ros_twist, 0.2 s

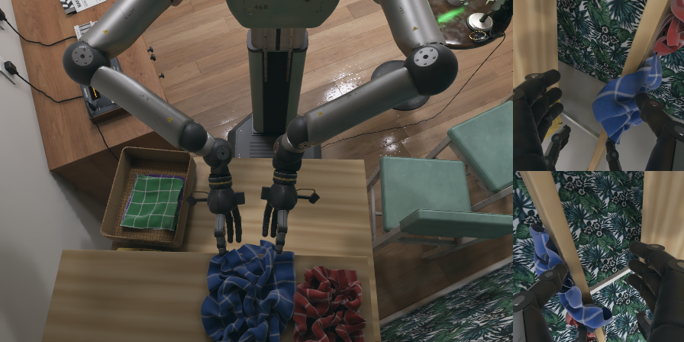R 702 -143 1092, 87 9 -49, -50 10 -86, 75, tips 0 -48 145, 23 45 147, 0 45 147, -23 45 146. L 691 -15 1097, 86 -13 -50, 51 10 85, 90, tips 0 55 145, 23 -53 146, 0 -53 146, -23 -53 146. Base. Camera 874 -39 2008, -38 -3 -93, -1 100 -3

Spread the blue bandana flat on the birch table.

right_twist: {linear: {x: -0.002, y: 0.002, z: 0.024}, angular: {x: 0.00, y: 0.00, z: 0.00}}
right_gripper: {position: 0.070}
right_thumb: {thumb_x: 0.000, thumb_y: 0.005, thumb_z: 0.000}
right_index: {index_x: 0.000, index_y: 0.000, index_z: 0.000}
right_middle: {middle_x: 0.000, middle_y: 0.000, middle_z: 0.000}
right_ring: {ring_x: 0.000, ring_y: 0.000, ring_z: 0.000}
left_twist: {linear: {x: -0.002, y: -0.002, z: 0.009}, angular: {x: 0.00, y: 0.00, z: 0.00}}
left_gripper: {position: 0.090}
left_thumb: {thumb_x: 0.000, thumb_y: 0.000, thumb_z: 0.000}
left_index: {index_x: 0.000, index_y: 0.000, index_z: 0.000}
left_middle: {middle_x: 0.000, middle_y: 0.000, middle_z: 0.000}
left_ring: {ring_x: 0.000, ring_y: 0.000, ring_z: 0.000}
cmd_vel: {linear: {x: 0.000, y: 0.000}, angular: {z: 0.00}}
